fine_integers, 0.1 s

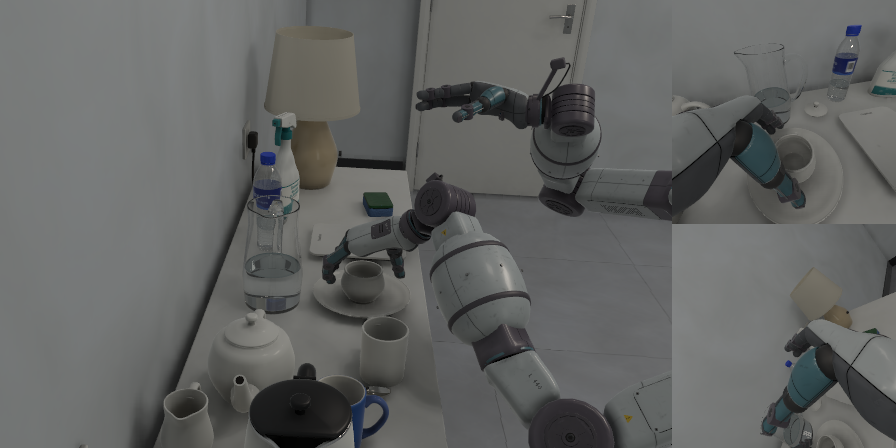R 696 -304 385, 91 40 -13, 40 -92 -2, 119, tips 21 -14 152, 30 130 154, 6 130 155. L 826 -181 79, 5 -44 -90, -100 -10 -1, 117, tips 21 11 153, 30 -127 155, 6 -126 155. Camera 871 1136 765, 1 -91 -41, -100 -4 5
69569,-30408,38514,-21303,-4215,-18511,11900,2126,-1355,15192,2996,12955,15362,573,13024,15452,82647,-18137,7870,20710,-18845,4839,11679,2132,1062,15278,2974,-12687,15451,558,-12627,15500

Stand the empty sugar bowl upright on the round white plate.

69558,-30396,38525,-21308,-4211,-18512,11900,2124,-1353,15192,2996,12954,15362,572,13023,15453,81831,-16157,11569,20713,-18845,4837,11717,2137,1103,15305,2965,-12686,15464,564,-12659,15497
